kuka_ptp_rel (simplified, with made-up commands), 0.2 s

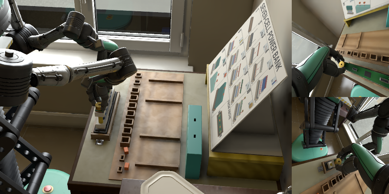R joints 90 35 -108 91 128 -68 -93, 387 -58 924, -2 2 -100, -71 71 2, 19, tips 15 29 125, 24 62 126, 6 62 126, -10 40 66, -22 39 59. L joints 6 2 -33 123 -35 -112 61, 386 115 923, 0 -1 -100, -71 -71 1, 18, tips 15 -29 125, 25 -61 127, 6 -63 126, -10 -40 66, -22 -39 59. Torso joints 326. Base. Camera 626 -1024 1714, -8 79 -61, 99 11 0

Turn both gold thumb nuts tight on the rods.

R: PTP_REL {A1 1.46, A2 4.24, A3 -2.16, A4 5.45, A5 -1.23, A6 9.65, A7 10.26}
R: GRIP(3.6)
R: SET_thumb({thumb_x 0.4, thumb_y 4.5, thumb_z -2.2})
R: SET_index({index_x -0.1, index_y -1.7, index_z -1.5})
R: SET_middle({middle_x 0.0, middle_y 0.1, middle_z -1.9})
R: SET_ring({ring_x 0.0, ring_y 0.0, ring_z -1.1})
R: SET_little({little_x 0.4, little_y 0.0, little_z -1.0})
L: PTP_REL {A1 -1.98, A2 5.04, A3 0.58, A4 3.99, A5 7.01, A6 6.25, A7 -7.45}
L: GRIP(3.1)
L: SET_thumb({thumb_x 0.7, thumb_y -4.6, thumb_z -2.6})
L: SET_index({index_x -0.6, index_y 3.5, index_z -1.5})
L: SET_middle({middle_x 0.0, middle_y 2.5, middle_z -1.5})
SET_torso({t1 1.1})
